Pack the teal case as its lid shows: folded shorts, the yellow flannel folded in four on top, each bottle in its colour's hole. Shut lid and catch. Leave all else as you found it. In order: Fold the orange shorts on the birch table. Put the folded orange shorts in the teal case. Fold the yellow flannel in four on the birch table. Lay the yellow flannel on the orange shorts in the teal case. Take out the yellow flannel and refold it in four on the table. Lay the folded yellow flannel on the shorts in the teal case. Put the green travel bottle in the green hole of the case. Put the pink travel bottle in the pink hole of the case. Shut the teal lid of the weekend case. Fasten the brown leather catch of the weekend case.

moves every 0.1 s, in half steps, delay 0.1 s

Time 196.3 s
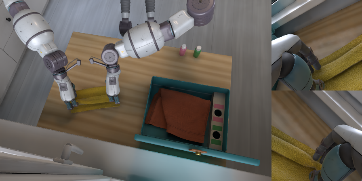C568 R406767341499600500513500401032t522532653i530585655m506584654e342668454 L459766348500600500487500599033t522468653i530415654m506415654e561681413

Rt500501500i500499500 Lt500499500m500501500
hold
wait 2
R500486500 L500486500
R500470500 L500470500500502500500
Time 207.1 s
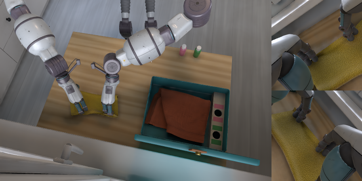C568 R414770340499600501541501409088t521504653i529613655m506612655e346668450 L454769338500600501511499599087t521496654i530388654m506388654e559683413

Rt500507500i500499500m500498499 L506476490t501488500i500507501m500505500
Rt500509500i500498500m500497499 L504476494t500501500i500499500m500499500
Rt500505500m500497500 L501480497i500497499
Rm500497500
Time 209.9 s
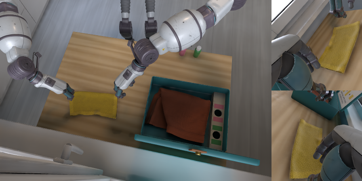C568 R398751344500600499593500463040t522526653i530587655m506587655e342672455 L478739346500600499572501569040t522473654i530413655m506413654e594666422

R499500498502500499500t500505499i500496499m500498499 L500502500t500498500i500501500m499500500
Rt500502500i500500499m499500500 Lt500495499i500502500m500501500
Ri500501500m500501500 Lt500493499i500504499m500502500
Lt500501500i500498500m500500501
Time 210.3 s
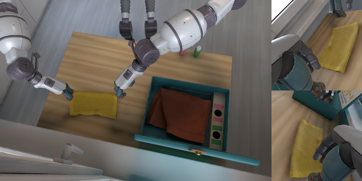C568 R397751344501600500593499463035t522530653i530585654m506586654e342672455 L478739346500600500573500568034t522469653i530415654m506414654e594666422

Rm501500500 Lm500499500
R501502497500496500500 Lm500499500
R504504494500490500500t500501500i500499500m500499500
R508510489499484498500t500503500i500498500
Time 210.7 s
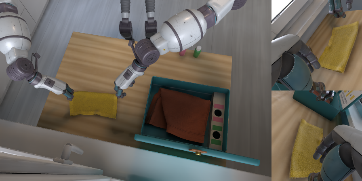C568 R398751343501600500594499465037t522529653i530586655m506586654e343672454 L478739346500600500573500569036t522470653i530414654m506414654e594666422

R510514484498478496500t500501500i500499500
R507520483498474496500t500502500i500498500
R510522484500472496500t499500500
R507528487501474497500i501500500m500499500
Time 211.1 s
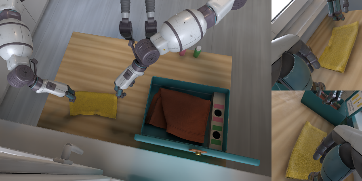C568 R399754340503600499598497480033t522531653i530585655m506586654e348675449 L478739346500600500573500569037t522471653i530413654m506414654e594666422

R509528486499474498500i501500500
R505532488499474498500e543518462
R506534490498476496500e542518463
R504540491501480497500i499500500
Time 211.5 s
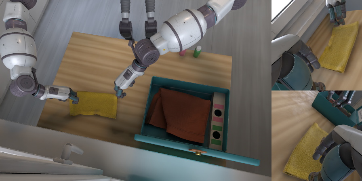C568 R401760338506600500600494499033t521531653i530584655m506585654e356680441 L478739346500600500573500569037t522471653i530413654m506414654e594666422

R504546494501486497500
R504540494499490498500
R501530497500494500500
R500518500
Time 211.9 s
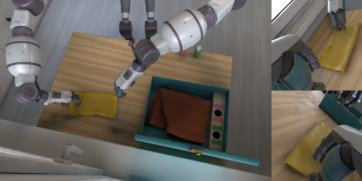C568 R402768337508600500599492509033t521531653i529584655m506585654e363686436 L478740346500600500573500569037t522471653i530413654m506414654e594666422

hold
hold
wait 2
R502502499
hold
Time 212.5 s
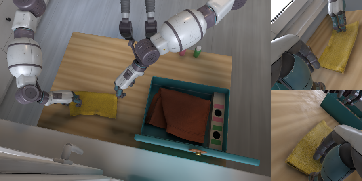C568 R402770337508600501599492509033t521531653i529584655m506585654e365687435 L478739346500600500573500569037t522471653i530413654m506414654e594666422

R500504500
R500504500
R500506500
R500506500
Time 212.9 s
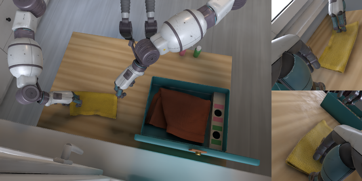C568 R402770337508600501599492509033t521531653i529584655m506585654e365687435 L478739346500600500573500569037t522471653i530413654m506414654e594666422

R500506500
hold
R500504500t500501500
Ri501500500m499499500
R500506500
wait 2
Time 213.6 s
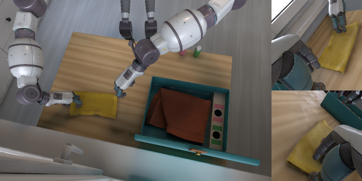C568 R402771337508600501599492509031t521532653i530584655m505584654e366688435 L478739346500600500573500569037t522471653i530413654m506414654e594666422

Ri500499500
R500504500t500501500
R503504501t501508498i499494498m501498499
R504506500t502519495i499488497m501494498
R504506500t503529490i499481494m501491497
R504504500t503528490i500482494m500491497
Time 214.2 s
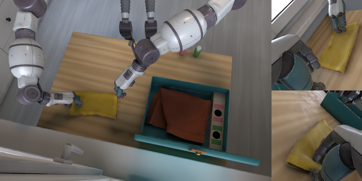C568 R403771337508600501599492509014t523544651i529577653m506580653e366688435 L478739346500600500573500569037t522471653i530413654m506414654e594666422

R503502501i500485495m500492498
R505504502i500484494
Rt501517493i500482494m500494499
R505504502t502518493i500482494m500493499
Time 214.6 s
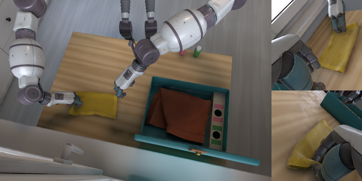C568 R404771337508600501599492509002t523552648i530575653m506574652e366688435 L478739346500600500573500569037t522471653i530413654m506414654e594666422

R505504502t502519492i500481493m500493498
R505506502t502521492i499481493m500493498
R504506500i499481493m501493497
R504504500t502522491
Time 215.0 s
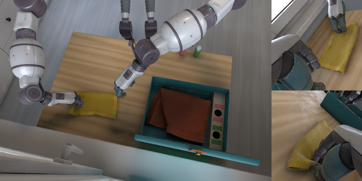C568 R405771337508600501599492509001t523551649i530573653m506572652e366688435 L478739346500600500573500569037t522471653i530413654m506414654e594666422

R506504499t502522490i499480492m501492497
R504506500t502523490
Rm500492497
Ri499479492m500492497
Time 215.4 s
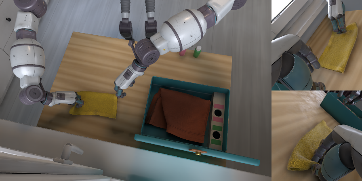C568 R406771337508600501599492509000t523552650i531573654m507571653e366688435 L478739346500600500573500569037t522471653i530413654m506414654e594666422

hold
Rt502524490
Rm500491497
Ri497480491
Rt503525489i497479491
Rm500491496
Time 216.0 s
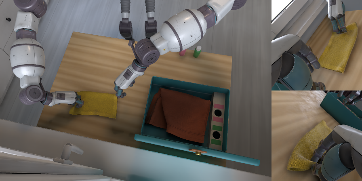C568 R406771337508600501599492509000t523552650i531572654m506571653e366688435 L478739346500600500573500569037t522471653i530413654m506414654e594666422

R500506500
Rm501491496
Rt504526489
R500498500 L508498503
R503488501500500500500i499478491 L517494507
R504476500i499477491m501490496 L530486514
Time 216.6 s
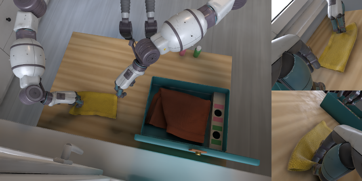C568 R406770337508600501599492509000t522552651i530572654m506571654e366688435 L479739346500600500573500569037t522471653i530413654m506414654e595666422

R511462499t504526488 L538480521501500497500
R515454499i501476490m500489495 L546476524
R518454500t504527488 L547476525e545482526
R522458500500502500500 L550478524e550482531
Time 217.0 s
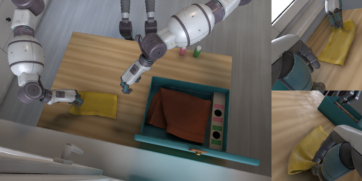C568 R408763337508600500599492509000t521552651i528572655m506570654e364685436 L487735351501600500573500569037t522471653i530413654m506414654e602664426

R526462498500504500500 L549478525e544484529
R529466496500504500500 L549480525e545490531
R532468497501504502500i500476490 L549482525e546490533
R535472498e499480498 L550482524e543492536
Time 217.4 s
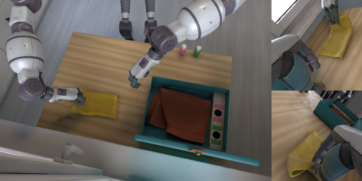C568 R413755336507600500599493507000t521552651i529572655m505570654e362681436 L497731356501600500573500569037t522471653i530413654m506414654e611661432

R538474499498502501500e500480496 L549482525e543492536
R541480497498504501500 L550484524e543492536
R544484498501504502500 L551488525e541496535
R547488496501504502500 L551488525e542496539
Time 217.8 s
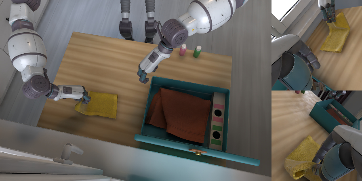C568 R421751336506600500600494505000t520552651i526572655m505570654e363678435 L507727361501600500573500569037t522471653i530413654m506414654e620659439

R549490495m502489495 L551488525e541494540
R552500496498504501500 L551490525e538496539
R555510497499504503500 L551494525e539502541
R555516497499506503500 L549492526e541500544
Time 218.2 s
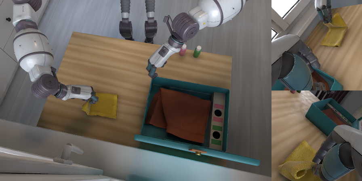C568 R430749335505600500600495503000t520552651i526572655m506570654e365676433 L516725365501600500573500569037t522471653i530413654m506414654e629658447

R554520495 L548492523e538496543
R548532498501504502500 L545496522e534498541
R543536496501506502500 L541496519e527502535
R536544495499506503500 L536498518e522502529
